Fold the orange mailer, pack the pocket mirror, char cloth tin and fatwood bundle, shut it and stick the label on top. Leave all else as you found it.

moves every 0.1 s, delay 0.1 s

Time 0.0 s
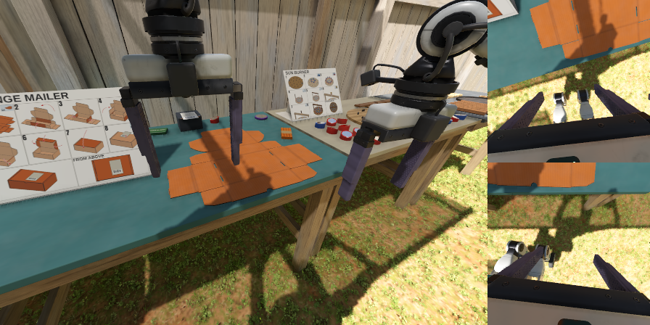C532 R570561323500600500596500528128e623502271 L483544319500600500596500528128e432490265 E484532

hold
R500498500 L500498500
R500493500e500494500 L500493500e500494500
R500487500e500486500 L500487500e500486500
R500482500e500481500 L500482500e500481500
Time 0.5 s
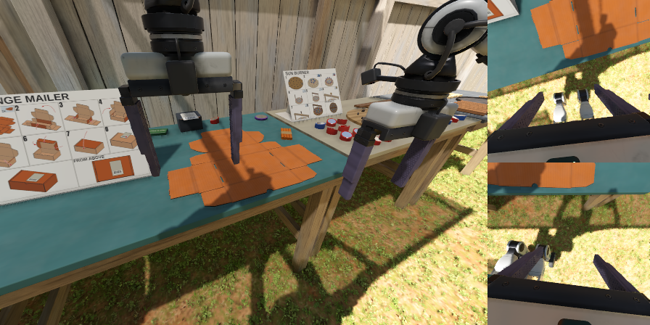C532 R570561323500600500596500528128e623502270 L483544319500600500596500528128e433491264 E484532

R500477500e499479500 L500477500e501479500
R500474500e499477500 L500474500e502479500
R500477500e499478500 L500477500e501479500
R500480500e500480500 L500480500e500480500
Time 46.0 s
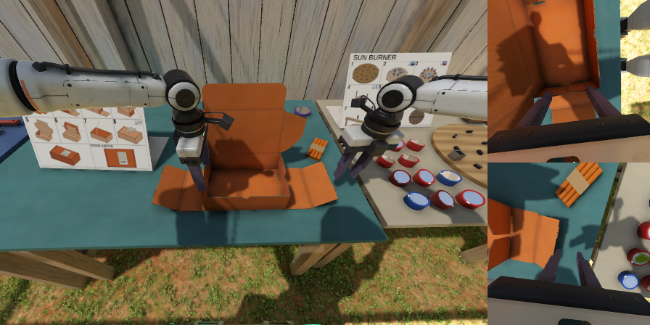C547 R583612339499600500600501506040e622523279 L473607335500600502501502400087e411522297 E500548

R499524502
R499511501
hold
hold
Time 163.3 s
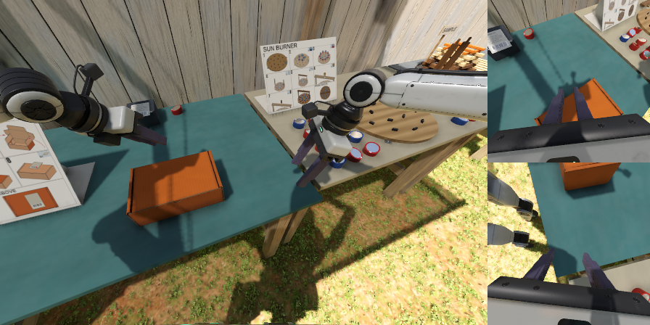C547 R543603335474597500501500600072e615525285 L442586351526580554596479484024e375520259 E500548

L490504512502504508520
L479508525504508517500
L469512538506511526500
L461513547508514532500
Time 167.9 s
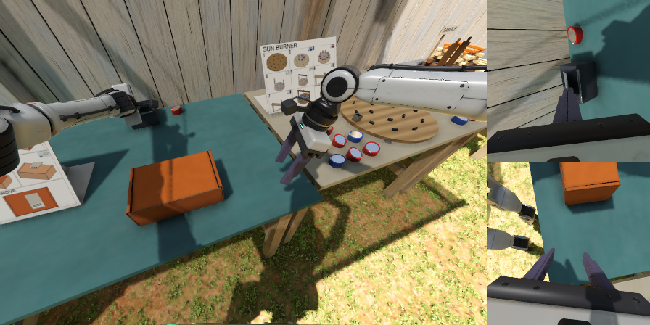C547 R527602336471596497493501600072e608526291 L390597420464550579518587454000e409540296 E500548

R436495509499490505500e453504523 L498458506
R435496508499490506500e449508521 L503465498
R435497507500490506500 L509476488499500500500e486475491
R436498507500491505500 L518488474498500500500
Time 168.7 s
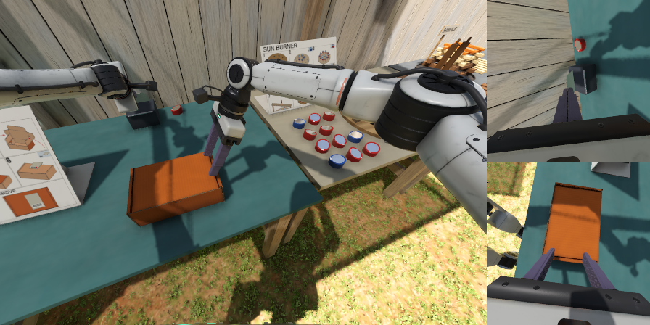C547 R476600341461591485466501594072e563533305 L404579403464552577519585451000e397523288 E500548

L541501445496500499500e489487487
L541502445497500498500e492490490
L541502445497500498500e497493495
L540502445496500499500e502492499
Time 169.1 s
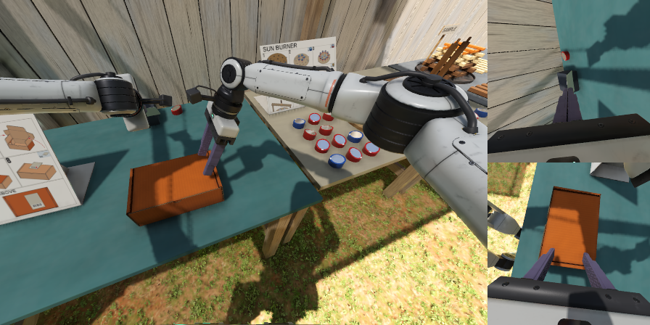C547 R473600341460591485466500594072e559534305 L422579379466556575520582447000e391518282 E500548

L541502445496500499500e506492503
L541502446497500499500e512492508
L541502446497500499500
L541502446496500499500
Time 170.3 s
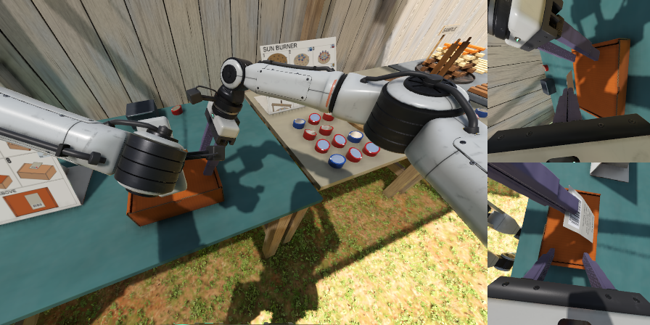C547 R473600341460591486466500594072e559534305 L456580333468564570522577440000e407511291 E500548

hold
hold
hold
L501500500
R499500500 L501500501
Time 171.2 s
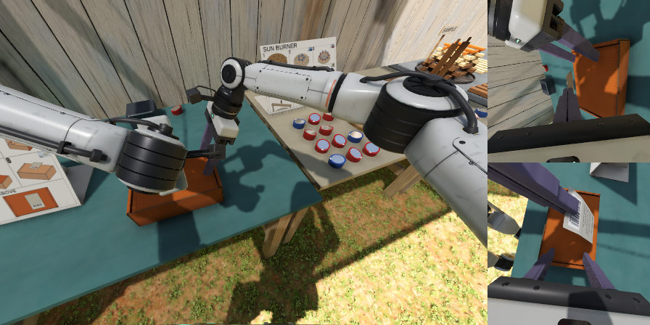C547 R473600341460591486466500594072e559534305 L456580333468564570522576440000e407511291 E500548

R500514500 L501522498
R499516500e497505500 L502526493502501501500
R500514500 L504525489504500501500
R500512500 L504525486505500501500
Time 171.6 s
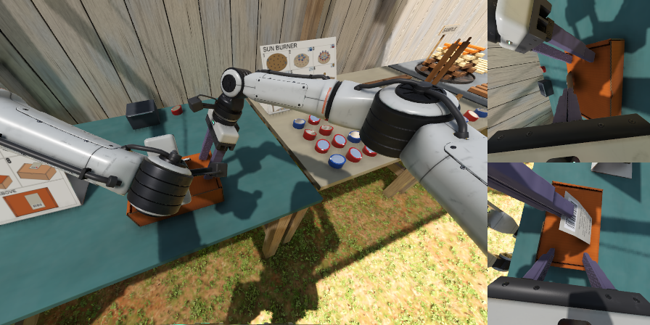C547 R473606341460591485466500594072e559536305 L457589331469562572521578441000e409516294 E500548

R501514500 L505526486505500502500
R501514500 L504525490505500502500e526522512
L502522494504500502500
L500513497
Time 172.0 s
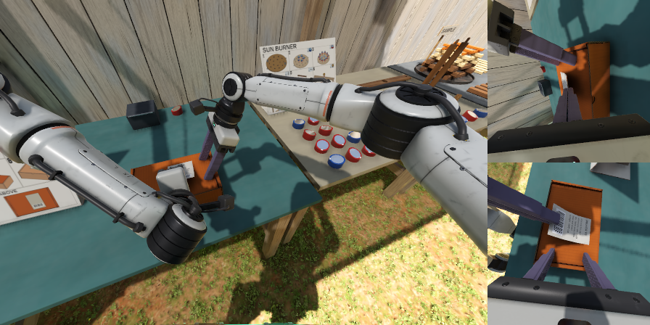C547 R472606342459590487466498594071e559537305 L459600326467555577519583448000e419526300 E500548

L500504500500500500500
hold
hold
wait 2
L499502503
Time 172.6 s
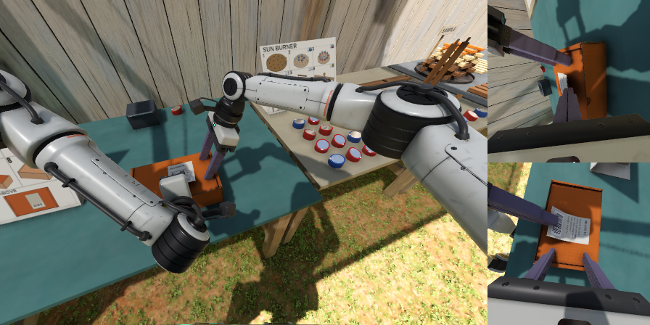C547 R472606342459590487466498594071e559536305 L459601326467554577518584449000e422529302 E500548

hold
hold
hold
hold
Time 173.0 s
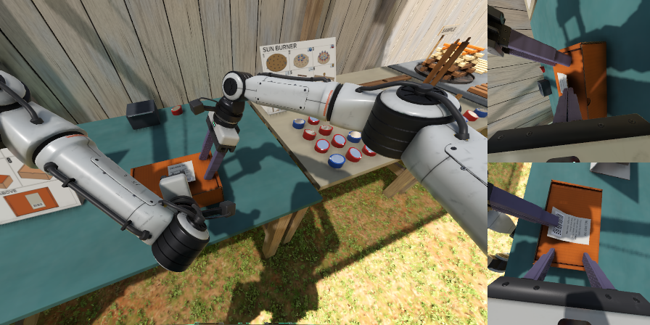C547 R472606342459590487466498594071e559537305 L459602326467554577518584449000e421529301 E500548

L499501501500500500513
hold
L499501501
hold
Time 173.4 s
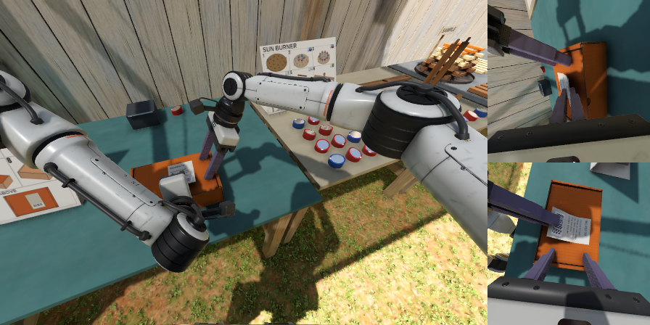C547 R472606342459590487466498594071e559537305 L459602326467554577518584449013e421529301 E500548

L500501499
L504500489e511501503
L507499481499500499500e519494505
L504499491492500497500e498483498
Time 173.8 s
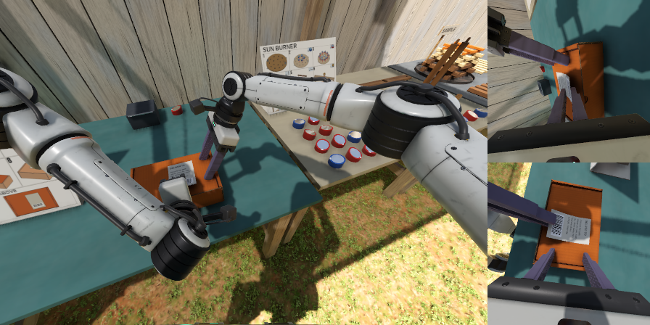C547 R473606342459590487466498594071e560537305 L460602322467554577518584449013e423529302 E500548

L498499507484501494500e464474486
L494499516478501490500e441478474
L494497520477501489500e439486470
L492497527482502491500e456493474
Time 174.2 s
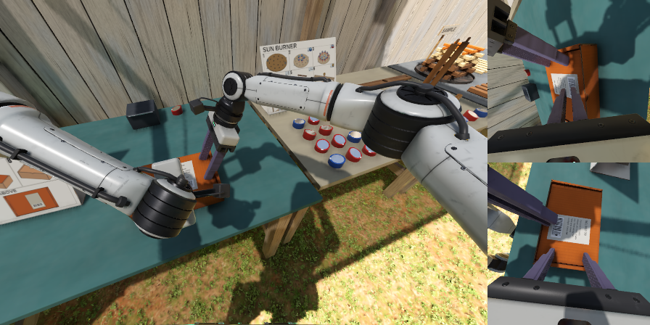C547 R473606342459590487466498594071e560536305 L459600325474575561526566430013e412520297 E500548

L489499535489502494500
L485502542495501497500
L483504545
L487508536500500500500
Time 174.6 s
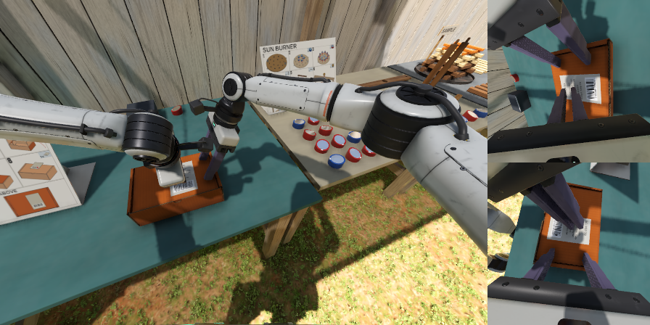C547 R472606342459590487466498594071e559537305 L454600340481585550529553421013e398519288 E500548

L491511524
L495514514
L498515506
L501511496e503502502
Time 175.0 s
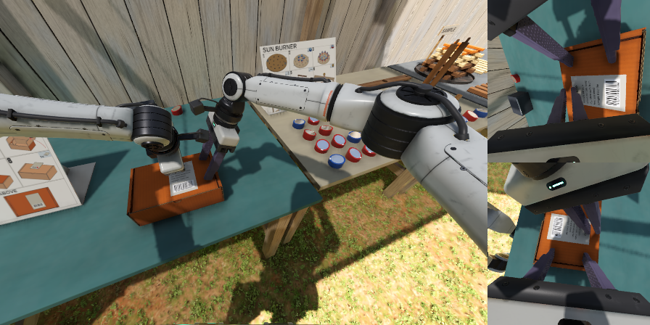C547 R473606342459590487466498594071e559537305 L451605349481585550529553421013e397522289 E500548

L504508488
L507509481
L508510477
L508510477
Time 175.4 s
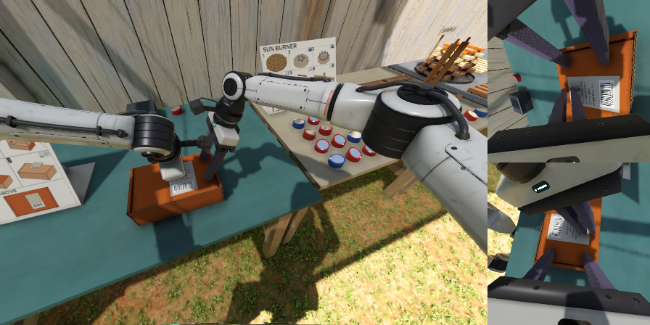C547 R473606342459590487466498594071e560536305 L452604346481583552529556422011e398522289 E500548

L508510476
L508510475
L508510475
L508510476
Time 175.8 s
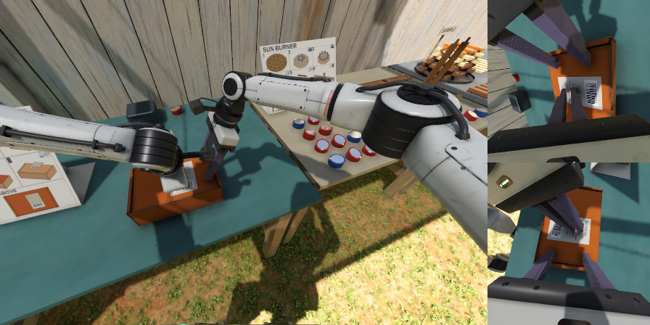C547 R473606342459590487466498594071e560536305 L455605338480582553529557423011e399523290 E500548

L508510476e503500503
L508510475e506500504
L508510475e505501504
L507510476
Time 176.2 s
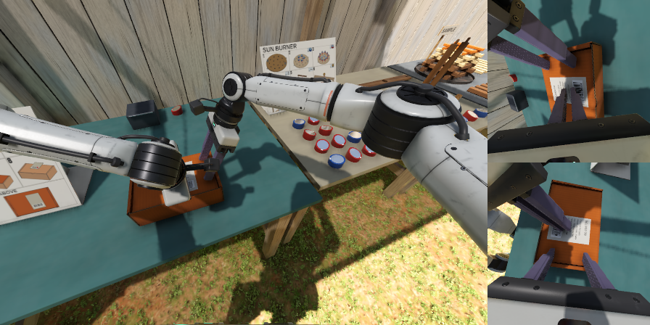C547 R473606342459590487466498594071e560537305 L458605331480582553529557423011e401522291 E500548

L506510477
L504510483
hold
L502509492
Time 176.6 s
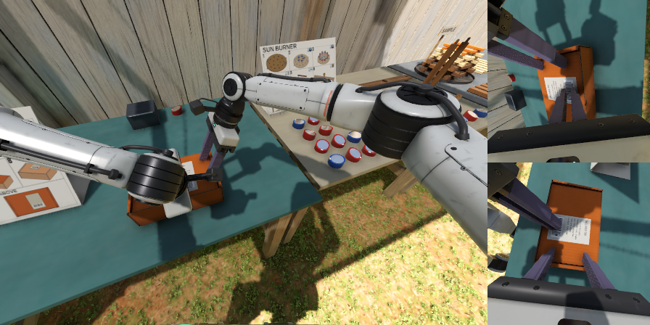C547 R472606342459590487466498594071e559537305 L460605326480582553529557423011e402523292 E500548

hold
hold
L503508489
L504505486
L503499487
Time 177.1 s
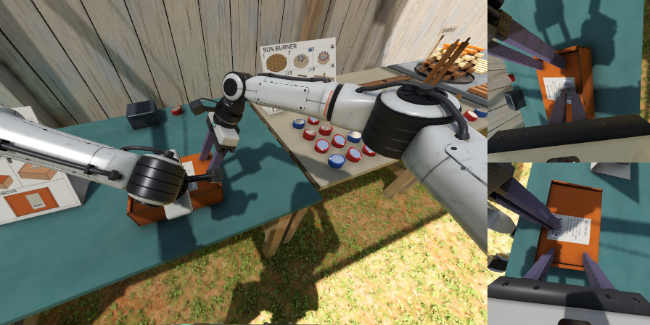C547 R473606342459590487466498594071e560537305 L460605324481583552529556422012e403523292 E500548

L501491493
L500490499
hold
hold
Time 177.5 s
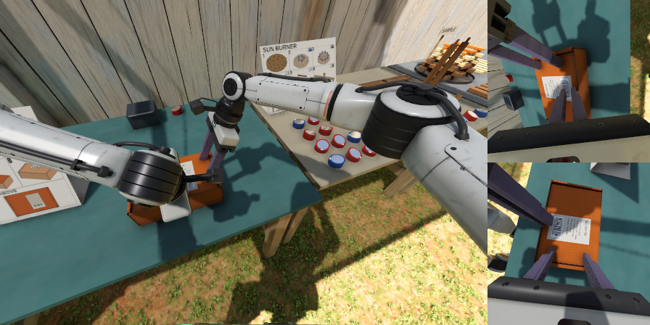C547 R472606342459590487466498594071e559537305 L461602321481584550529554421013e403521292 E500548

hold
R502502499498500498509 L498488501499500500540
R505491499 L495474501500500500540
R514482498 L484463499500500500540e479478479
R525476497 L472456496500500500540
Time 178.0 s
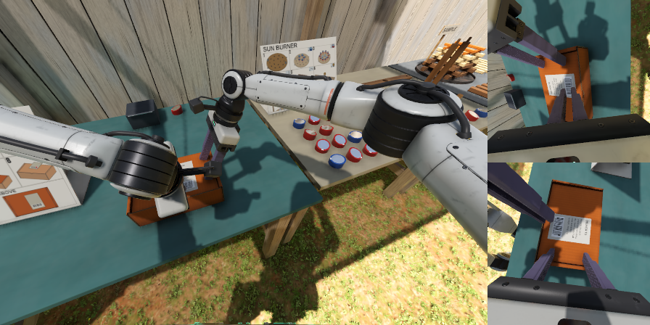C548 R474604341460591486466499594072e560535305 L460597320481585550529553421013e401518289 E500548

R539475496e538483498 L463451495500500500540
R549474495499500500500e546482495 L458450495500500500537
R554474495e548485491 L464458496
R552475495e544486488 L475470497
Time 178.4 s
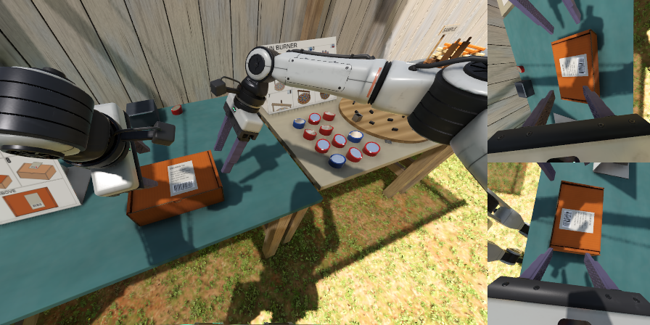C547 R486595340460591486466499594080e576528304 L448578319482585550529553421072e384511270 E500548

R542481496e533490489 L486485499
R529487497 L495496500
R515493498
hold
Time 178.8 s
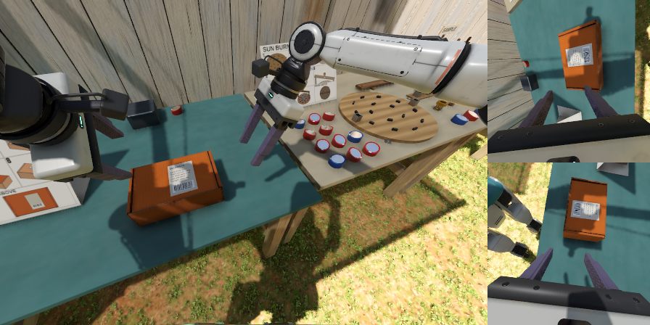C547 R507585338460590486466500594080e592524299 L438567318482585550529553421080e378511262 E500548

hold
hold
hold
hold
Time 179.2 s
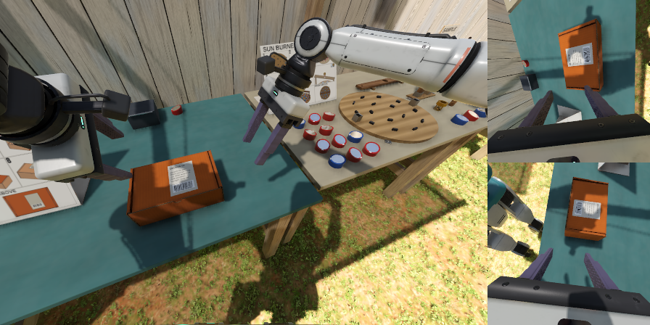C547 R509584338460591486466500594080e593524299 L438567318482585550529553421080e379511262 E500548

R500501500 L501500499
hold
hold
hold
hold
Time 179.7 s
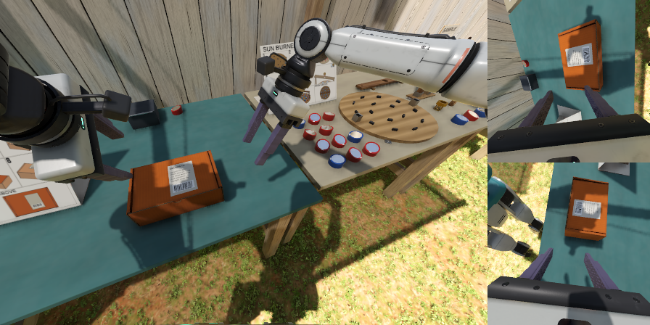C547 R509584338460591486466500594080e592524299 L439567317482585550529553421080e379511262 E500548

hold
hold
hold
hold
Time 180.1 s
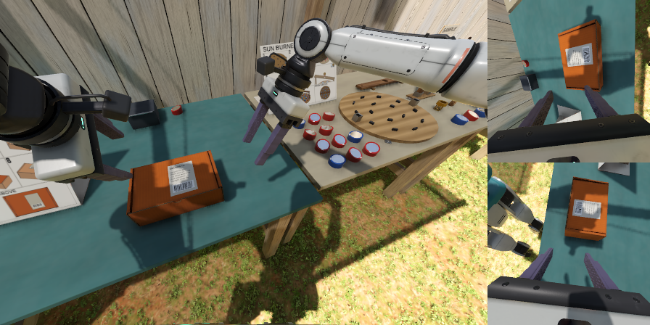C547 R509584338460591486466500594080e592524299 L439567317482585550529553421080e379511262 E500548

hold
hold
hold
hold
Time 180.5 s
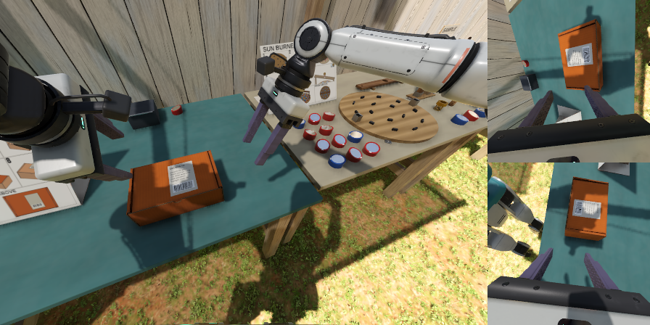C547 R509584338460591486466500594080e592524299 L439567317482585550529553421080e379511262 E500548

done
